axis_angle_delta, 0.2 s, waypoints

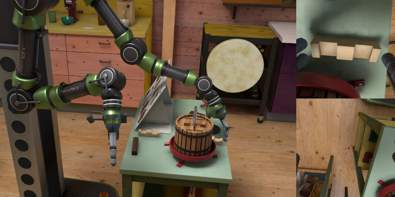R 338 -300 188, 0 0 -100, -26 97 1, 126, tips 0 -75 146, 12 74 147, -12 74 147. L 684 99 37, -5 -17 -98, 97 -25 -1, 102, tips 0 60 146, 12 -60 147, -12 -59 146. Base. Camera 606 -1233 856, -14 89 -44, 99 17 2

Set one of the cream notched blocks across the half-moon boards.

right position: 0.0 0.0 0.0; index: 0.0 0.0 0.0; middle: 0.0 0.0 0.0
left position: 0.0 0.0 -0.9; rotation: -0.09 -0.96 0.26 0.1; gripper: 9.4; thumb: 0.0 -0.5 0.0; index: 0.0 0.4 0.0; middle: 0.0 0.5 0.0
base: 0.0 0.0 0.0
